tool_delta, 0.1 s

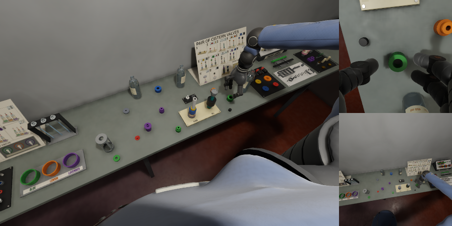R 391 790 676, 0 100 -1, -27 1 96, 53, tips 0 -38 177, 15 37 178, -15 37 178. Base. Head -21 57. Camera 890, 0 84 54, 100 0 0

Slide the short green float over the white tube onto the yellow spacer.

R481503518499500500501t500500500i500500500m500500500 B500500500 E501500
